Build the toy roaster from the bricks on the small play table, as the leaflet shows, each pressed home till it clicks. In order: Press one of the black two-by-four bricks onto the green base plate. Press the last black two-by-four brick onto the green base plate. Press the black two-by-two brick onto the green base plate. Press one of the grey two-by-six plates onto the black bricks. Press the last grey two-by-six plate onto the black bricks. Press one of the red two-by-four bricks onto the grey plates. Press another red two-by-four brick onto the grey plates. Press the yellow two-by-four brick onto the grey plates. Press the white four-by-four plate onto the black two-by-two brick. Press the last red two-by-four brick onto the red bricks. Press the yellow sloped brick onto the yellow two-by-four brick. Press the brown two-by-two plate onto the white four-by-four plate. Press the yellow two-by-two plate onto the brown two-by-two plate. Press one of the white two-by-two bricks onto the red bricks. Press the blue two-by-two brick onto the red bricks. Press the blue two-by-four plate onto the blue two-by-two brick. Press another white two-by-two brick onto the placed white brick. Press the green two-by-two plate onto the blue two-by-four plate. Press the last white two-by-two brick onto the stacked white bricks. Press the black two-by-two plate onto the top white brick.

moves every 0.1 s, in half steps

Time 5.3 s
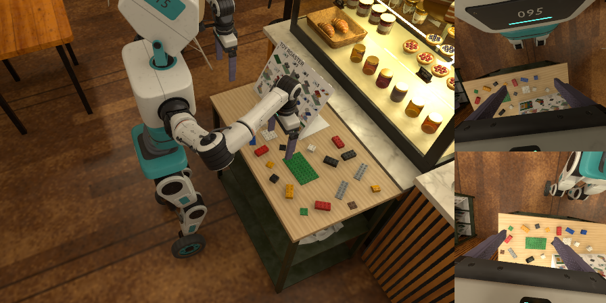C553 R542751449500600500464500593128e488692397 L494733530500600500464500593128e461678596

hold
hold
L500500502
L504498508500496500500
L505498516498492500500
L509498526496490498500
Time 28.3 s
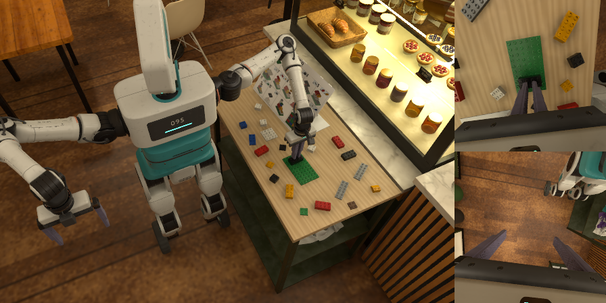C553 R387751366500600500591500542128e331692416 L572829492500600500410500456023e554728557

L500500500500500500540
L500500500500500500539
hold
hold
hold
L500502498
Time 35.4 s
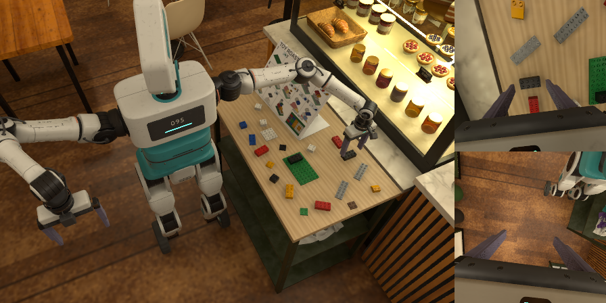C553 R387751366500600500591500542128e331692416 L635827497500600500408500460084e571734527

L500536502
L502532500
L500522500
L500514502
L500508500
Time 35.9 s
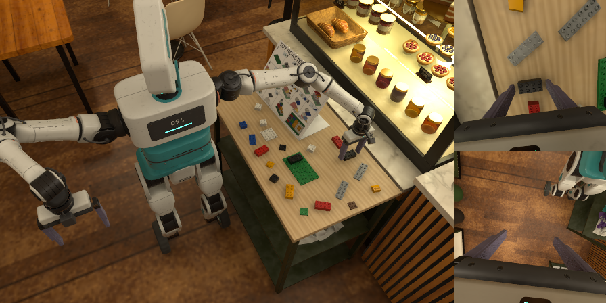C553 R387751366500600500591500542128e331692416 L635835497500600500408500460084e572736523

hold
hold
L500500500500500500460
L500500500500500500460
L500500500500500500460
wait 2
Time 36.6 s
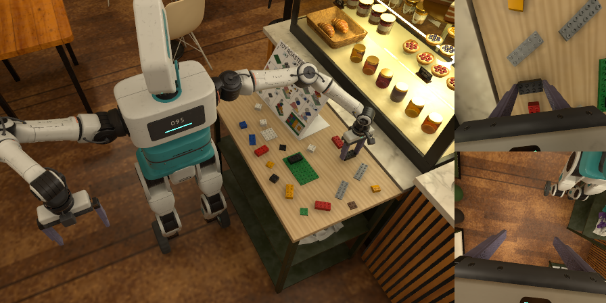C553 R387751366500600500591500542128e331692416 L635836497500600500408500460063e572736523

L500500500500500500460
L500494500500500500490
L500474500500500500490
L492454497500500500490
L459456489
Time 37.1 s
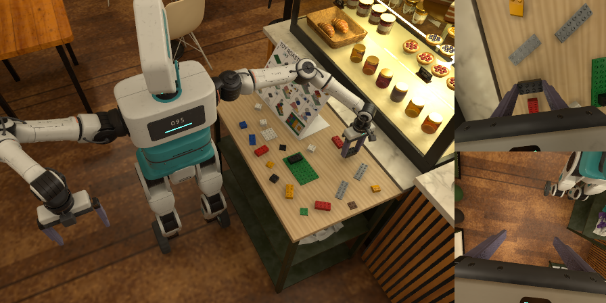C553 R387751365500600500591500542128e331692416 L633829496500600500408500460063e571734526

L422468479500498500500
L405480473
Re500500500 L399488472e471496557
L398494474500498504500
L397494472
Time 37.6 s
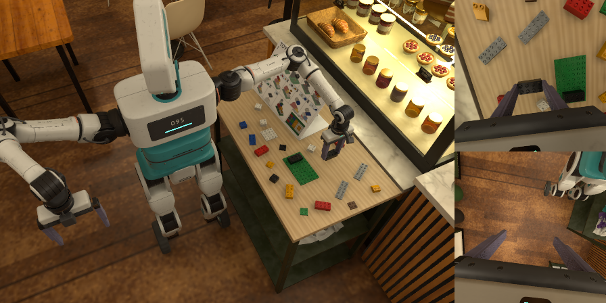C553 R387751366500600500591500542128e331692416 L610825490501600500409501459063e564731544

L396496474
L398498474
L404502475500498502500
L414506478e497502508
L434510482e500504502
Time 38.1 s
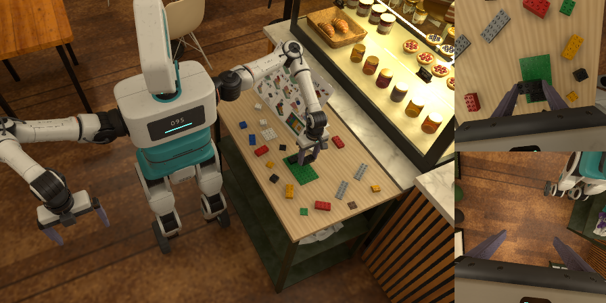C553 R387751366500600500591500542128e331692416 L581825482501600500409501457063e560730549

L457512489e502504498
L478510495
hold
hold
L500500500
L500502500
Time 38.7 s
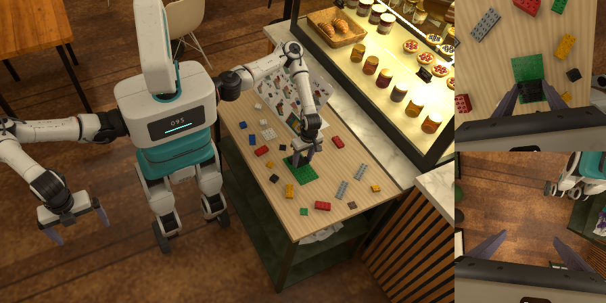C553 R387751366500600500591500542128e331692416 L577826481500600500409500457063e560731549

L502510498
L502520498
L502528498500498500500
L502528498
L500518500
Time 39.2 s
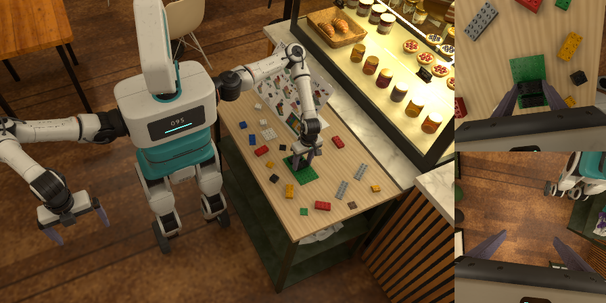C553 R387751366500600500591500542128e331692416 L577832481500600500410500457063e562731546

L500508500
L500506500
L500508500
L500512500
L500520500
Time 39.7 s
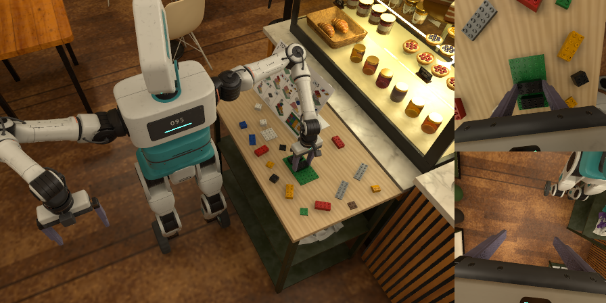C553 R386751366500600500591500542128e331692416 L577833481500600500410500457063e563731545

L500528500
L500532502
hold
hold
hold
L500512500
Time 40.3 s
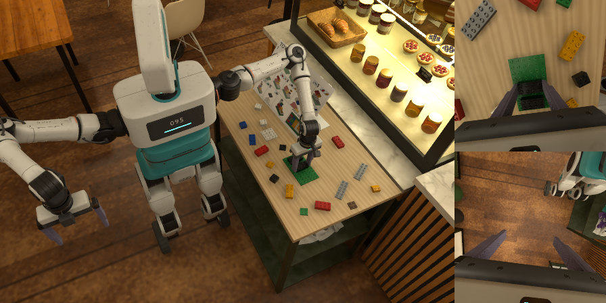C553 R386751366500600500591500542128e331692416 L577835481501600500410501457063e563731545

L500502500500500502513
L500498500
hold
hold
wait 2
L500498500
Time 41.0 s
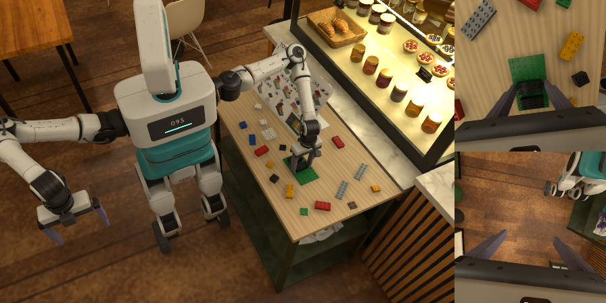C553 R387751366500600500591500542128e331692416 L577834481500600500410500457076e563731545

L500480500
L496464498500504500476
L479466492500526500500
L460478481502548500500
L450490476502556500500
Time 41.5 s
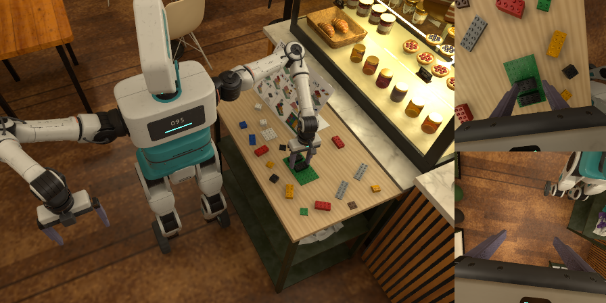C553 R387751366500600500591500542128e331692416 L574828479500600500405500470066e562730547

L447498474500556500500
L444498475500556500500
L444496475500558502500
L444496475500558502500
L447496474500556500500
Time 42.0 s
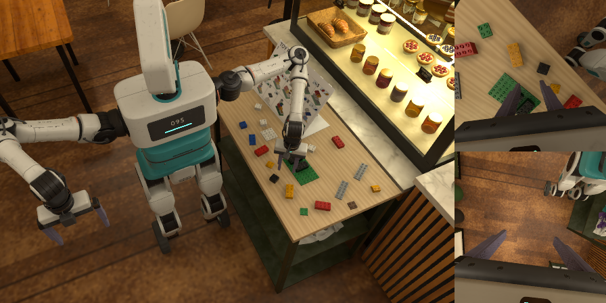C553 R387751366500600500591500542128e331692416 L558826471500600500405500530052e565731541

L448496476500552500500
L454498481500546500500
L465502486500536502500
L477504489500526502500
L489504493500514500500
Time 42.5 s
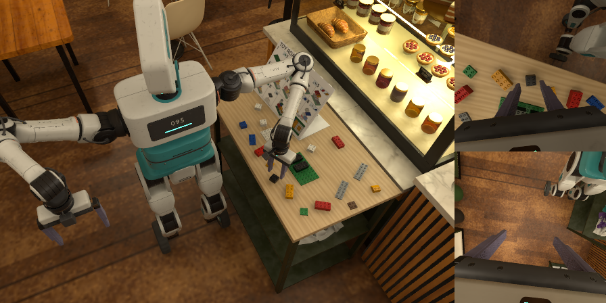C553 R387751366500600500591500542128e331692416 L547826466500600500424500565052e569733533

L496502498
hold
hold
L498516502
L498534502500500502500
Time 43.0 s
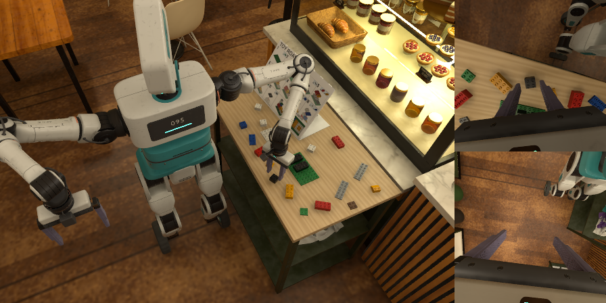C553 R386751366500600500591500542128e331692416 L546829466500600500425500567052e569733532

L500536500
L500532500
L500522500
L500514500500500500460
L500508500500500500460
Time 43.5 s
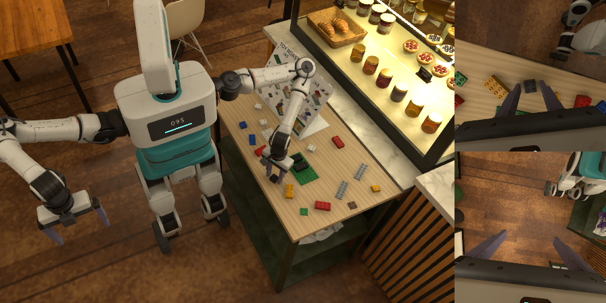C553 R387751366500600500591500542128e331692416 L546835466499600500425500567052e571735529

L500502500500500500460
L500500500500500500460
L500500500500500500469
hold
L500496500
L500474500
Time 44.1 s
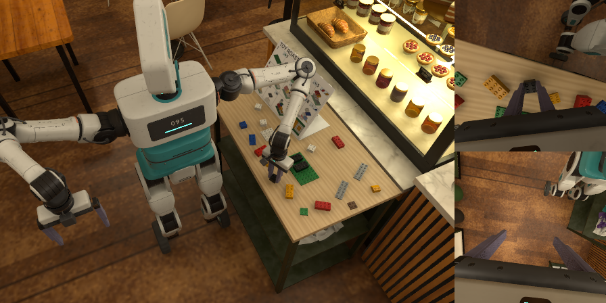C553 R387751366500600500591500542128e331692416 L546835466499600500425499567031e571735529

L504454500500496500500
L524456503500476500500
L548470504500452500500
L560482503500442500500
L564488503500442500500
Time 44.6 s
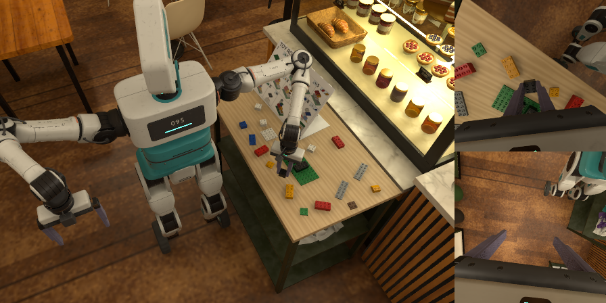C553 R387751366500600500591500542128e331692416 L557826467499600500407499536031e568732536

Re500500498 L566490506500444498500e492502517
L566492506500444498500
L566494504500442498500
L564498507500444500500
L562500507500448500500
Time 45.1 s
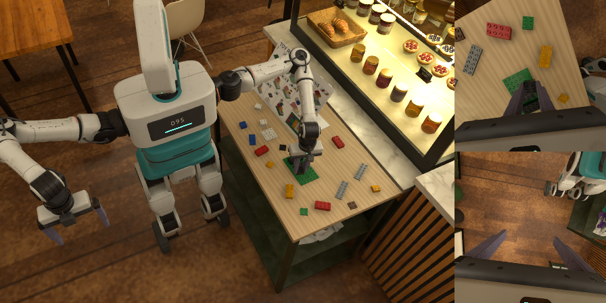C553 R387751365500600500591500542128e331693416 L575824469499600500402499482031e566732539

L555504508500452498500
L540510507500462498500
L524514503500474498500
L510510501500488500500
L502502500500496500500
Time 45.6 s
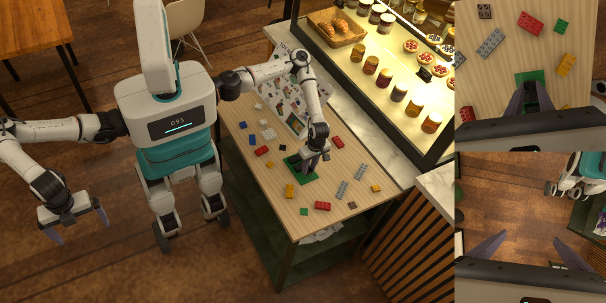C553 R387751366500600500591500542128e331693416 L583826470500600500410500456031e567732538

hold
L500500500
hold
L500510500500502500500
L500522498
L500528498
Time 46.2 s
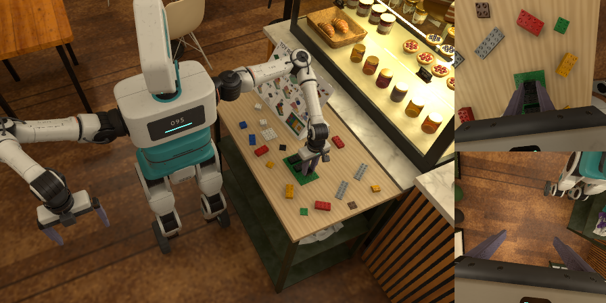C553 R387751366500600500591500542128e331693416 L582829470500600500410500457031e567732537

L502528500
L502518500
L500508500
L500506502
L500508502
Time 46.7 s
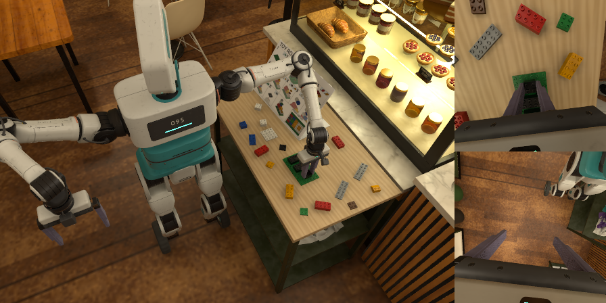C553 R387751366500600500591500542128e331692416 L583833470500600500410500457031e568732536

L500510500
L500514500
L500518500
L500518500
hold
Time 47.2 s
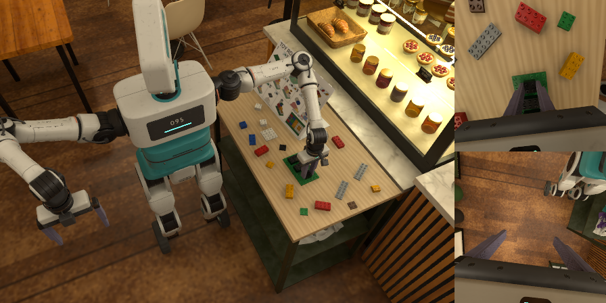C553 R386751366500600500591500542128e331692416 L583834470500600500410500457031e568732535

hold
L500508500
L500500500500500500513
L500498500
hold
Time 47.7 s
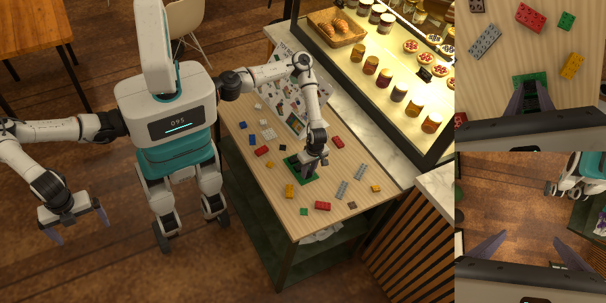C553 R387751366500600500591500542128e331693416 L583834470500600500410500457042e568732535

hold
L500496500
L500482500
L504466500500498500540
L517468506500486500540
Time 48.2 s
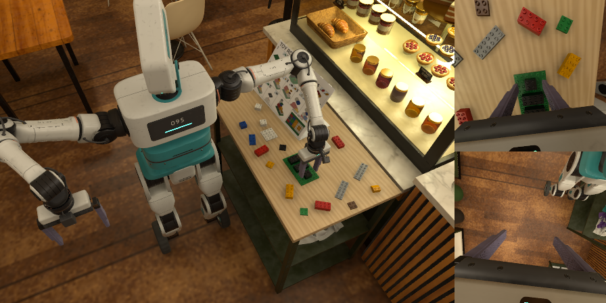C553 R386751366500600500591500542128e331692416 L584829470500600500411500455075e567732537

L535478512500472502540
L547488515500466502532
L550496516500466500500
L550498518500466498500
L549496516500466500500
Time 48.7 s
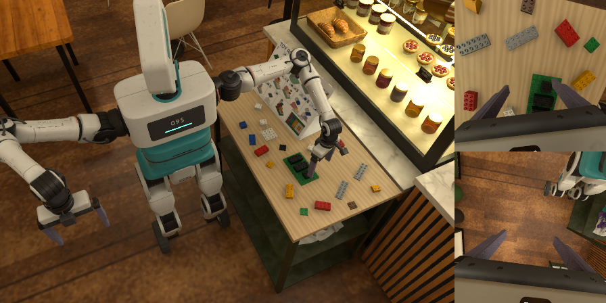C553 R387751366500600500591500542128e331693416 L595827474500600499427500431116e567731538

L550498516500466500500
L549500514500468498500
L543500513502472498500
L533500510502478500500
L517500506500488500500
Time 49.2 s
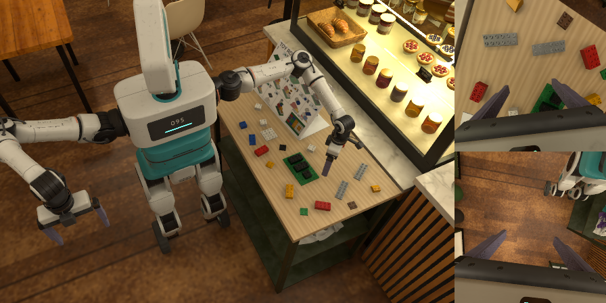C553 R387751366500600500591500542128e331693416 L608826478499600500451500413116e568732536

hold
hold
hold
B501500500
B509500499
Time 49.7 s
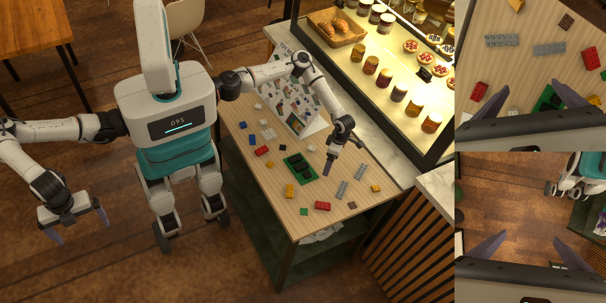C553 R387751365500600500591500542128e331693416 L608826478500600500451500413116e568732536

B524500498
B539500496
L503504494 B546500495
B545500496
B535500497
